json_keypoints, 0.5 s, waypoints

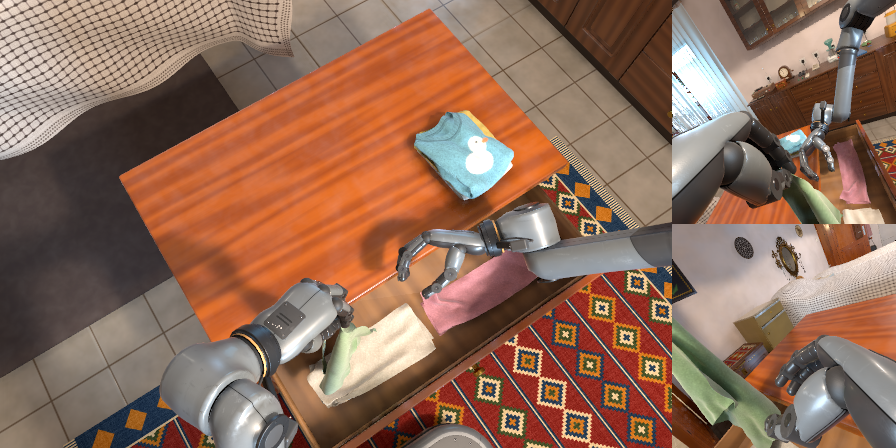R 495 -127 887, -32 85 -41, 93 36 2, 33, tips 17 21 124, 26 71 125, 6 72 125, -15 72 121. L 472 51 1095, -8 -34 -94, -38 88 -29, 0, tips 16 -47 120, 24 -54 124, 6 -57 124, -13 -50 121. Base. Camera 348 119 1834, 31 -18 -93, -53 -85 -1
{"right": {"points": [533.0, -229.7, 936.6, 469.9, -136.9, 886.5, 519.8, -117.8, 887.3], "thumb": [16.6, 21.5, 123.7], "index": [25.7, 71.4, 124.8], "middle": [5.6, 71.5, 124.6], "ring": [-14.8, 72.0, 121.1]}, "left": {"points": [481.5, 92.1, 1207.4, 468.0, 59.9, 1092.2, 475.6, 42.4, 1098.0], "thumb": [15.5, -46.9, 119.7], "index": [24.1, -54.0, 124.0], "middle": [5.6, -56.6, 124.2], "ring": [-12.9, -50.3, 121.3]}, "base": [0.0, 0.0, 0.000]}

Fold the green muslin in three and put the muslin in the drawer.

{"right": {"points": [538.5, -221.2, 941.0, 473.0, -128.5, 893.9, 522.0, -108.7, 894.4], "thumb": [16.8, 22.1, 123.7], "index": [25.7, 71.5, 124.8], "middle": [5.6, 71.2, 124.6], "ring": [-14.7, 71.1, 121.0]}, "left": {"points": [495.3, 91.7, 1212.8, 477.1, 62.0, 1097.5, 480.7, 43.2, 1103.6], "thumb": [20.5, -67.3, 108.6], "index": [23.2, -37.3, 116.0], "middle": [5.6, -47.8, 119.6], "ring": [-12.9, -50.2, 121.3]}, "base": [-0.1, 0.0, 0.000]}
